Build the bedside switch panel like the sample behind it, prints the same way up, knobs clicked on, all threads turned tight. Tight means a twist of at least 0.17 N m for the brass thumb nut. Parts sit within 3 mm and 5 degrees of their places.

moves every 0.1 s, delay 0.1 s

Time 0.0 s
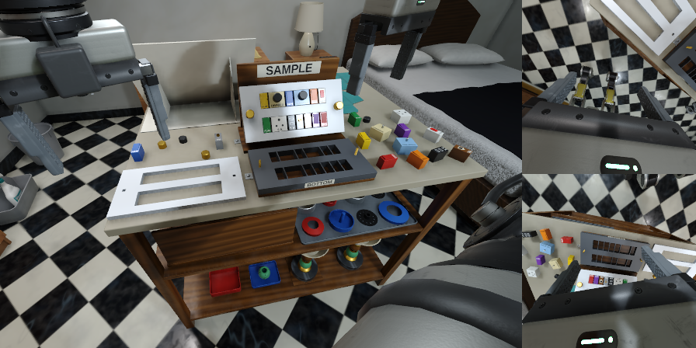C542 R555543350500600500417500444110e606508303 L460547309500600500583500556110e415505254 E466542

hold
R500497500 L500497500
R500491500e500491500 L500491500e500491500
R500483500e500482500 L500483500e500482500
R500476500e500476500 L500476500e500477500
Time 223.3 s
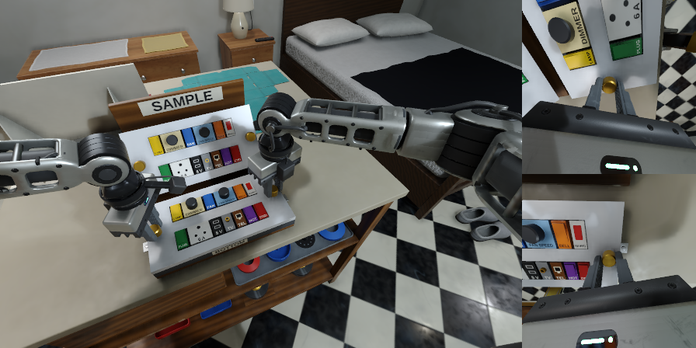C549 R513618337500600500586500551024e579556309 L448619311499600500485500401024e392540273 E492548

R499501500501553500500 L502501500500554499500
R499501500501553500500 L502501500500554499500
R499501500500553500500 L502500500499554499500
R499501500500553500500 L502500500500554499500e502493503
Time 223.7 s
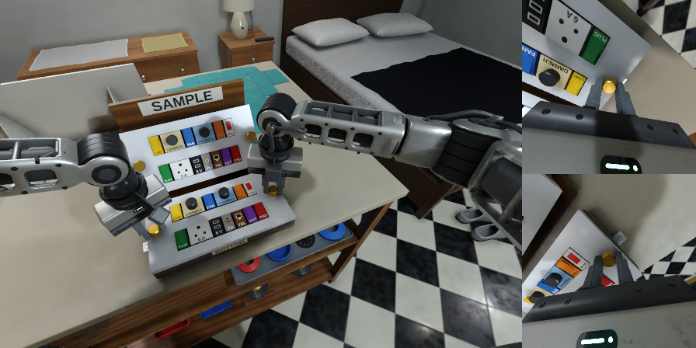C549 R513618337500600500597500477024e579559308 L448619311500600500420500440024e392538273 E492548

R499501500500553500500 L501500500500554500500
R499501500500553500500 L501500500500554500500
R500501500500553500500 L501500500500553500500
R500500500500553500500 L501500500500553500500
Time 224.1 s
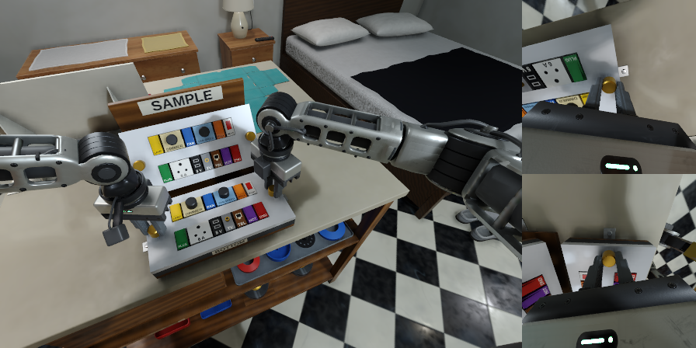C549 R513618337500600500554500416024e578562307 L448618311500600500401500514024e393536274 E492548

R500500500500550500500 L501500500500550499500
R499500500500532500500 L500500500500532499500e501497501
L500500500500512500500
hold
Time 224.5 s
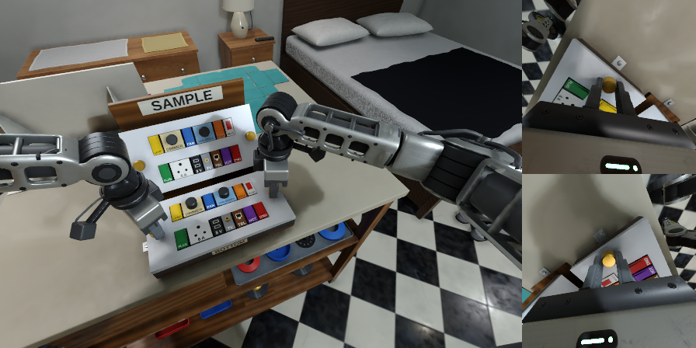C549 R513618337500600500499500400024e577565305 L448618311500600500424500566024e393535274 E492548

hold
R500500499500478500510 L500500500500478500510
R500500499500456500500 L500500500500456500500
R500500500500446500500 L500500500500446500500e499502499
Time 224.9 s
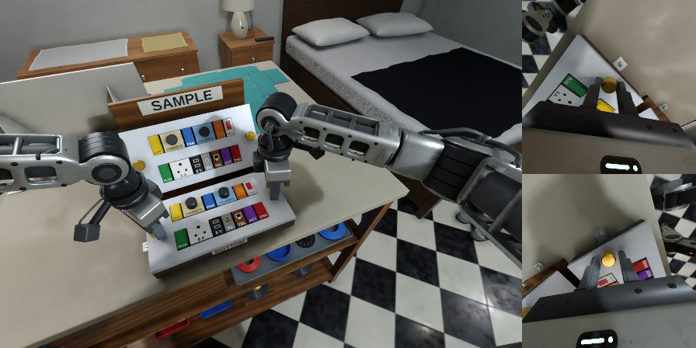C549 R513618337500600500520500402034e577565305 L448618311500600500413500549034e393535274 E492548

R500500501500446500500e502488504 L500500500500445500500
R500500501500446500500 L500500500500445500500
R500500501500446500500 L500500500500445500500
R500501499500446500500 L500501500500446500500
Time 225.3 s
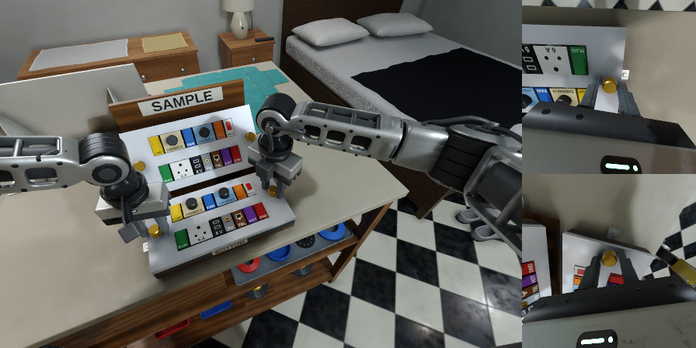C549 R513618337500600500584500445034e578561307 L448619311500600500404500472034e393536274 E492548

R500500500500446500500 L500500500500446500500
R500500500500446500500 L500500499499445500500
R500499500500446500500 L500500500499445500500e500502500
R501500500500445500500 L500500501500445500500
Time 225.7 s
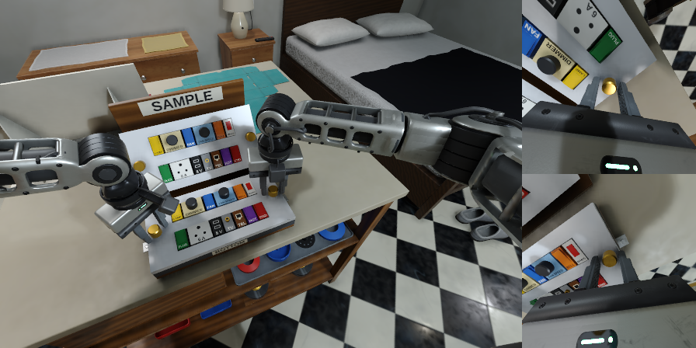C549 R513618337500600500598500521034e578558308 L449619311500600500453500412034e392539273 E492548

R501500501500445500500 L500500500500445501500
R500500500500446500500 L499500499500445500500
R499500500500446500500 L500501500500446500500
R500500500500446500500 L500500500500446500500e501503500
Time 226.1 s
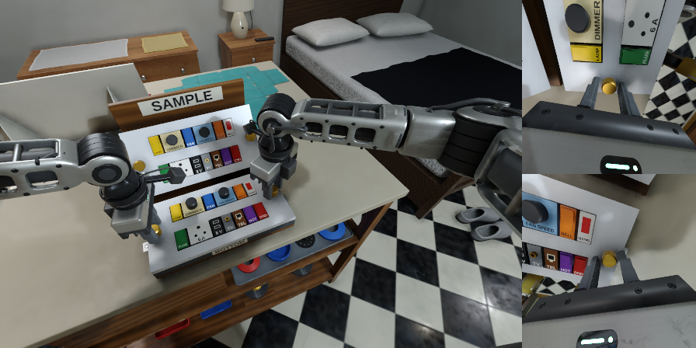C549 R513618337500600501554499584034e579555309 L448619311500600500531500405034e392541272 E492548

R500500500500446500500 L500500500500446500500
R500500500500446500500 L500500500500445500500
R500500500500446500500 L500500500499445500500
R500500500500446500500 L500500500499445500500e500502500
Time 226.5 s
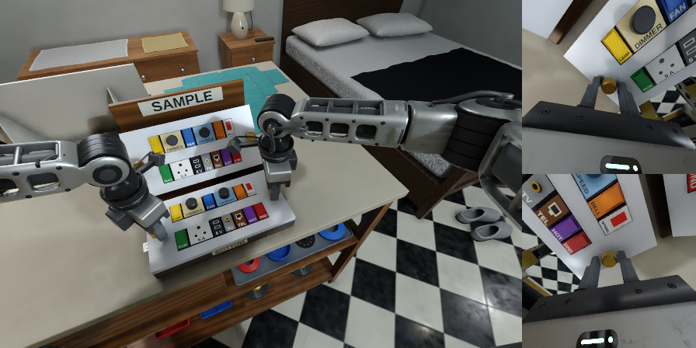C549 R513618337500600501478499598034e579552310 L448619311500600500590500456034e391543272 E492548

R500500500500446500500 L500500500500445500500
R500500500500445499500 L500500500500446500500
R500500500500445499500 L500500500500446500500
R500500500500446500500 L500500500500445500500e500503499
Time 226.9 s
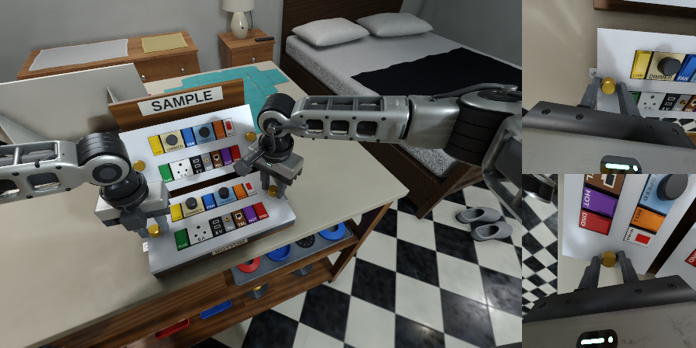C549 R513618337500600500415500552034e579550310 L448619311500600500594500533034e391544271 E492548

R500500500500446500500 L500500500500445500500
R500500500500446500500 L500500500500445500500
R500500500500446500500 L500501500500445500500
R500500500500446500500 L500500500500446500500e500503499
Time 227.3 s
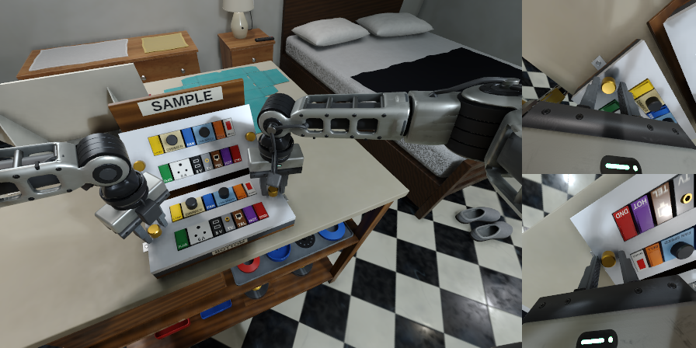C549 R513618337500600500403500477034e579548311 L448619311500600500542500591034e391546270 E492548

R500500500500449500500 L500500500499449500500
R500500500500467499500 L500499500500467500500
hold
hold
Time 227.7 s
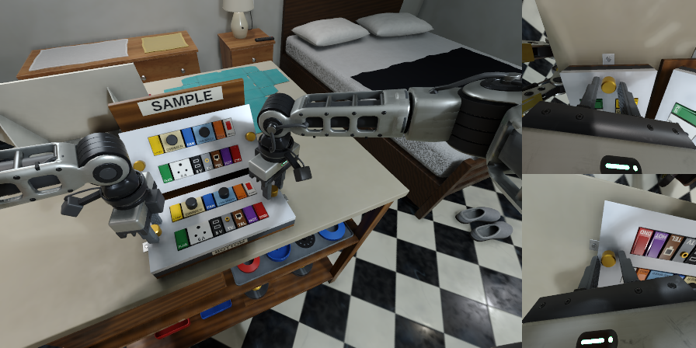C549 R513618337500600500432500427034e578547311 L448619311500600500485500599034e391548270 E492548

hold
R500500500500508500466 L500501500500508500466
R500500500500518501500 L500501500500518500500
R500501500500532501500 L500500500500533500500
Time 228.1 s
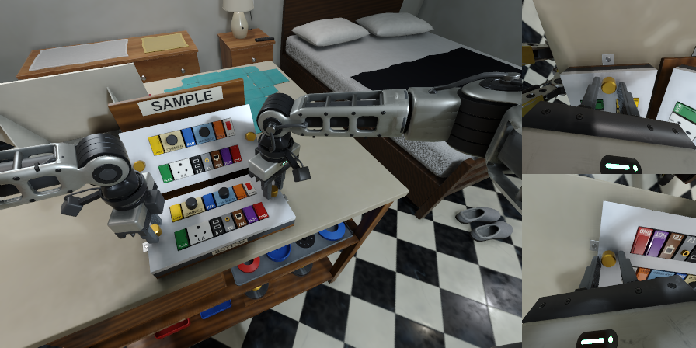C549 R513618337500600500427500432024e578547311 L448619311500600500492500600024e391548270 E492548

R499501499500545500500 L500500501500545500500
R499501499499552500500 L500500501500552500500e501494503
R499500499499553501500 L500500501500553500500
R499500499500553501500 L500500501500553500500
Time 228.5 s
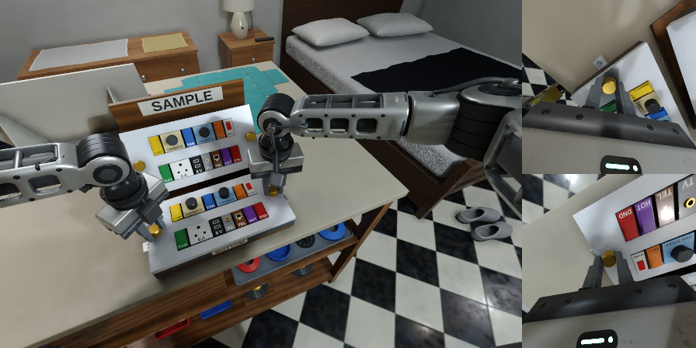C549 R513618337500600500400500491024e578548311 L448619311500600500555500584024e391547270 E492548

R499500499500553501500 L500500501500553500500e502494504
R499500499500553501500 L500500501500554500500
R499500499500553501500 L500500501500554500500
R499500499500552501500 L501500501500554500500
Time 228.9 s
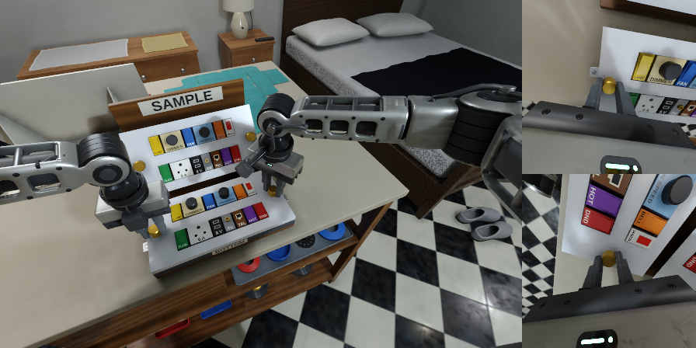C549 R513618337500600500422500563024e578550310 L448619311500600500598500521024e391544271 E492548

R499500499500552501500 L501500501500553500500e501494503
R499500500500553501500 L501500501500553499500
R499500500500553501500 L501500501500554499500
R499500500501553500500 L501500501500554499500
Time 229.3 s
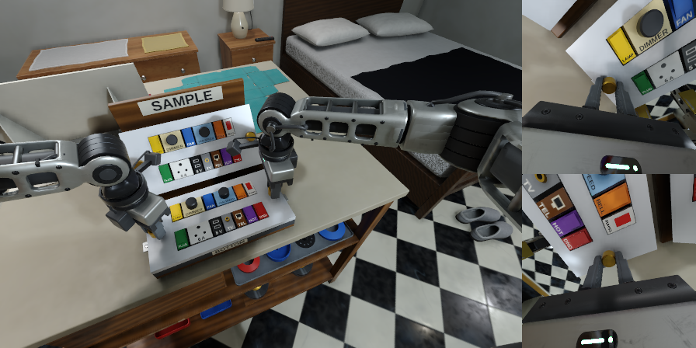C549 R513618337500600500488500599024e579553310 L448619311500600500585500447024e391542272 E492548

R499500500501553500500 L501500501500553499500e501495502
R499500500501553500500 L501500501500553499500
R499500500501553500500e500503499 L501500501500554499500
R499500500501553500500 L501500501500554499500
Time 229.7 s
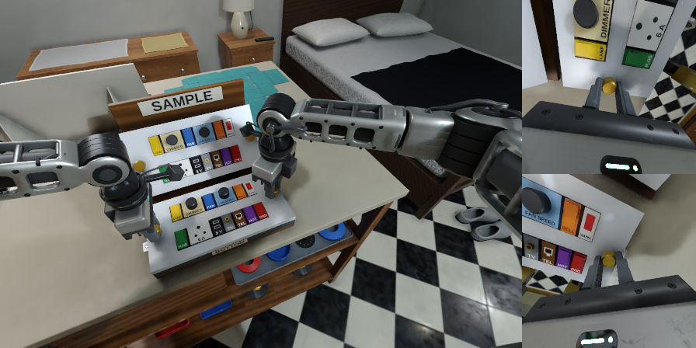C549 R513618337500600500560500580024e579555309 L448619311499600500523500403024e392541272 E492548

R499500500500553500500 L501500501500553499500e502494503
R499500500500553500500 L501500501500553499500
R499500500500553500500 L501500500500554500500
R499500500500553500500 L501500500500554500500
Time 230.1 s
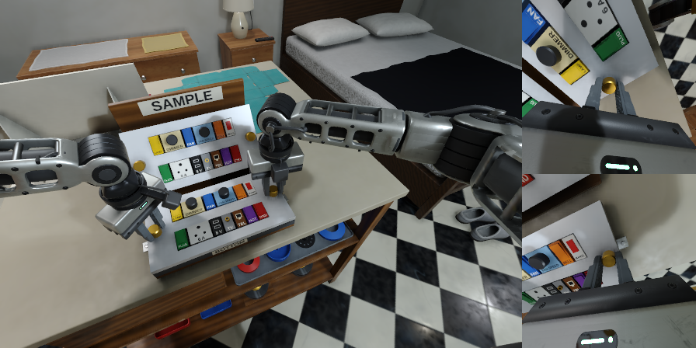C549 R513618337500600500599500515024e578557308 L448619311500600500448500415024e392539273 E492548

R499500500500553500500 L501500500500554500500e502494503
R499500500500553500500 L500500501500554499500
R500500500500481500500 L500500500500480500500
hold
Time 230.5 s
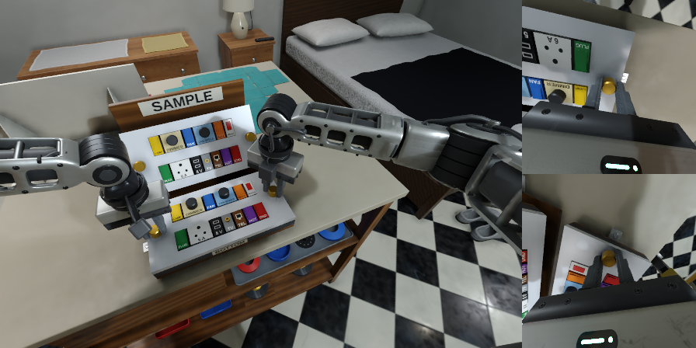C549 R513619337500600500586500449024e578560307 L448619311500600500406500467024e392537274 E492548

hold
hold
hold
L500500500500508500500
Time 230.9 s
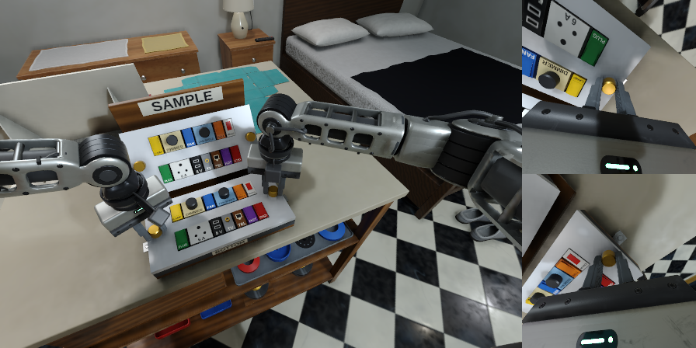C549 R513619337500600500599500484024e579559308 L448619311500600500425500434024e392539273 E492548

L500500500500517500500
L500500500500530500500
L500500500500538500500
L500500500500533500500
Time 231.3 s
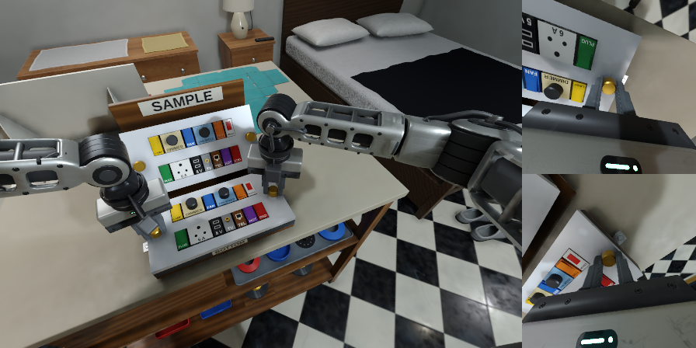C549 R513619337500600500599500484024e578559308 L448619311500600500408500460024e392538273 E492548

L500500500500486500500
hold
hold
hold
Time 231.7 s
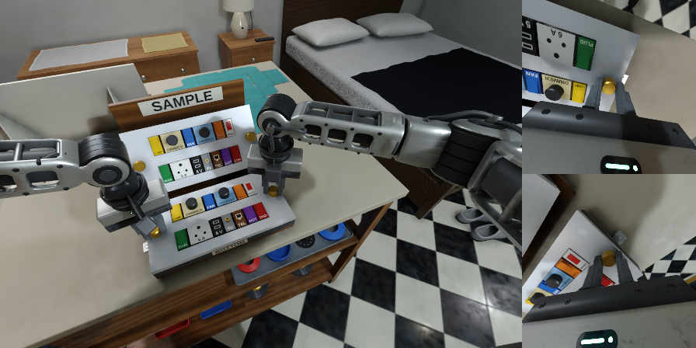C549 R513619337500600500599500484024e579559308 L448619311500600500410500456024e392539273 E492548

hold
R500500500500508500500 L500500500500506500500
R500500500500517500500 L500500500500515500500
R500500500500531500500 L500500500500524500500e501494502
R500500500500541500500 L500500500500530500500
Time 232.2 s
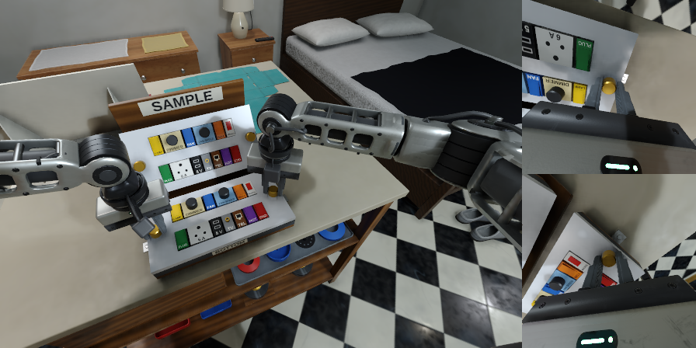C549 R513619337500600500597500474024e578559308 L448619311500600500407500463024e392539273 E492548

R500500500500546500500 L500500500500532500500
R500500500500547500500 L500500500500529500500
R500500500500548500500 L500500500500518500500
R500500500500545500500 L500500500500508500500
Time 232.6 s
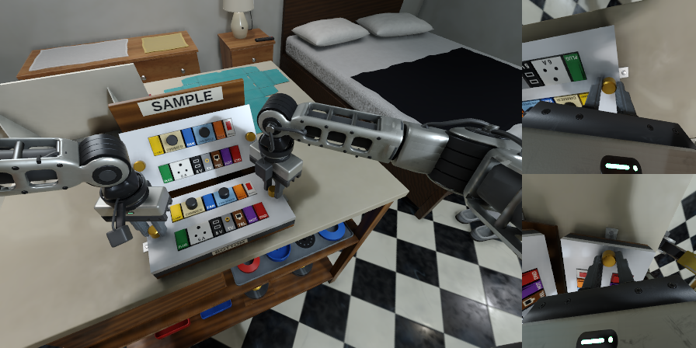C549 R513618337500600500564500423025e578562306 L448619311500600500400500504024e392537274 E492548

R500500499500529500500
hold
hold
hold
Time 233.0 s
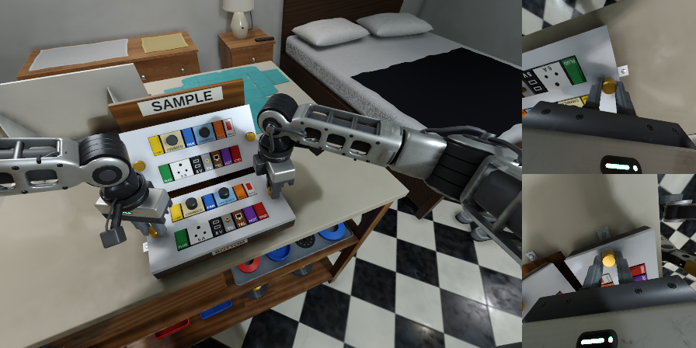C549 R513618337500600500527500404024e578564306 L448619311500600500401500511024e392537274 E492548

R500500499499501500521 L500500500500500500521
hold
R500500500
hold
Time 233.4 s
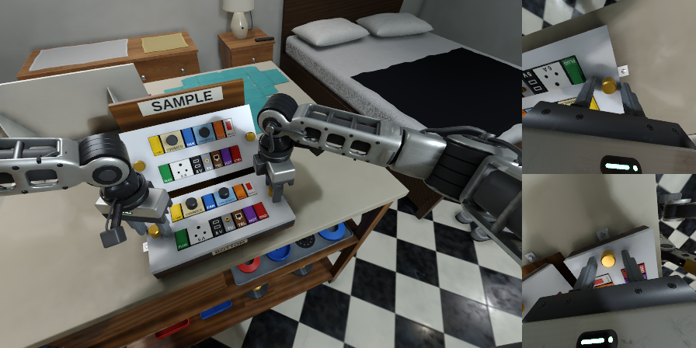C549 R513618337500600499526499403045e578564306 L448619311500600500401500510045e392537274 E492548

R501494500 L500493499
R504481500 L499480498
R514470500 L494467493
R528465498 L485458483
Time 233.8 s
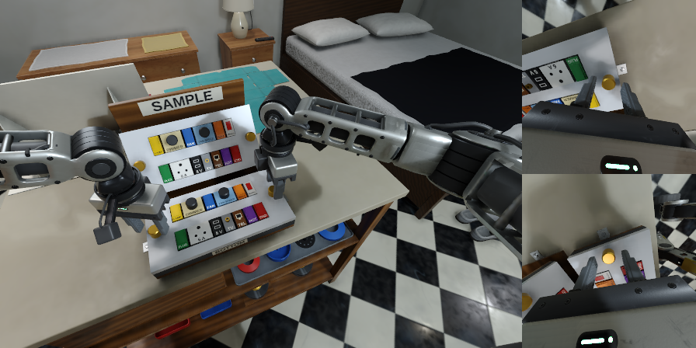C549 R514613337499600499526500403045e579563306 L448614310500600500401500511045e392536273 E492548

R541467497 L476461472
R549475496 L468472462
R553481496 L464483457
R555484496500500499500 L462488455
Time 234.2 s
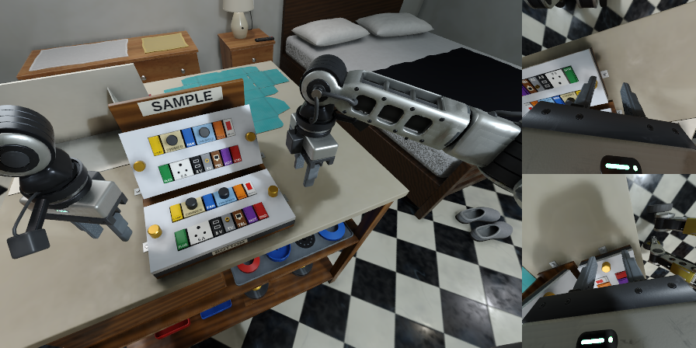C549 R532601336499600500526500403045e593557303 L437599297500600501401500511045e382530257 E492548

R549486497 L466490460
R538490498 L473493468
R523494499 L483496480
R510498499 L492499492
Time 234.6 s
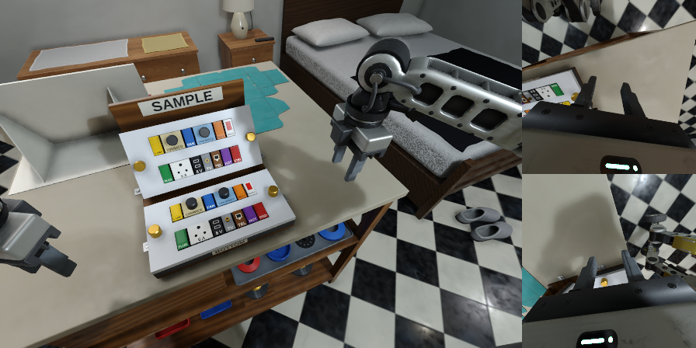C549 R551596334500600500526500403045e608552294 L424596282500600501401500510045e375532231 E492548

hold
hold
L500500500
hold
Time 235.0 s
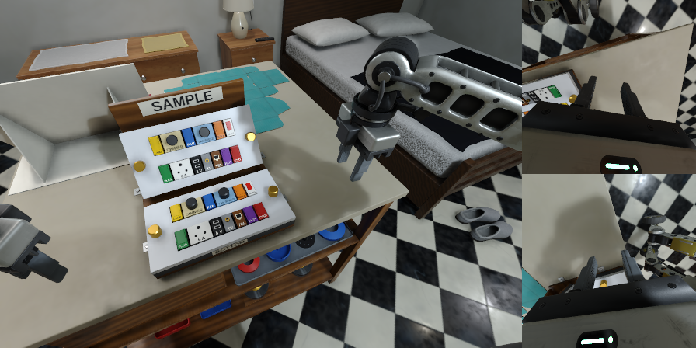C549 R552595334500600500526500403045e610551292 L423595281500600500401500511045e375533228 E492548

hold
hold
hold
hold
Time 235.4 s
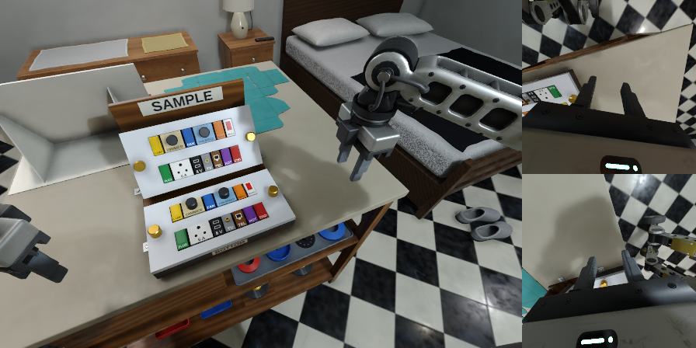C549 R552595334500600500526500403045e610551292 L423595281500600500401500511045e375533228 E492548

hold
hold
hold
hold
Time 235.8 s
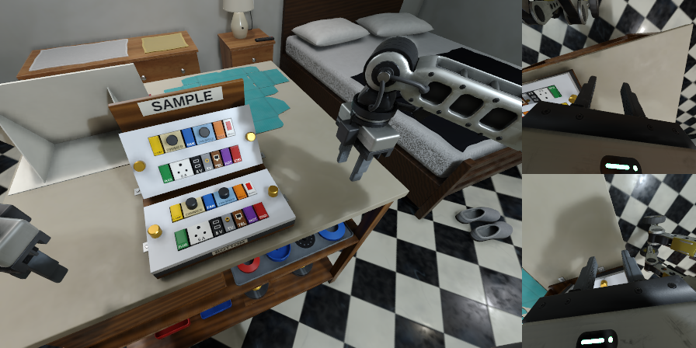C549 R552595334500600500526500403045e610551292 L423595281500600500401500511045e375533228 E492548

done
